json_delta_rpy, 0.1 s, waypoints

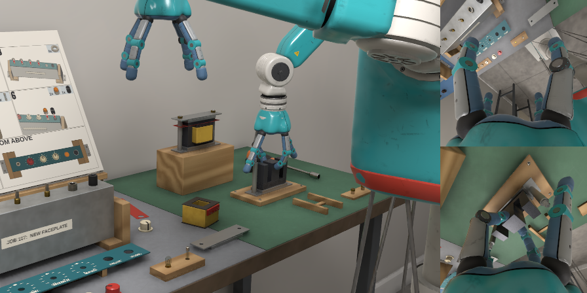R 473 -289 925, -1 -2 -100, -98 20 1, 21, tips 0 -18 122, 84 0 118, 0 17 123, -85 0 118. L 437 173 1189, 0 0 -100, 0 -100 0, 126, tips 0 73 123, 73 0 123, 0 -73 123, -73 0 123. Base. Camera -156 960 1324, 51 -82 -25, -85 -53 3

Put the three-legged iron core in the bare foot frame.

{"right": {"position": {"x": 0.4, "y": 0.5, "z": 2.6}, "rotation": {"roll": 0.0, "pitch": -0.1, "yaw": 0.0}, "grip": 0.05, "thumb": {"thumb_x": 0.0, "thumb_y": 25.1, "thumb_z": -16.7}, "index": {"index_x": 1.4, "index_y": 0.0, "index_z": -0.6}, "middle": {"middle_x": 0.0, "middle_y": -33.3, "middle_z": -25.3}, "ring": {"ring_x": -0.7, "ring_y": 0.0, "ring_z": -0.4}}, "left": {"position": {"x": -0.6, "y": 0.4, "z": 0.2}, "rotation": {"roll": 0.0, "pitch": -0.1, "yaw": 0.0}}, "base": {"forward": 0.1, "left": 0.0, "turn_left": 0.0}}
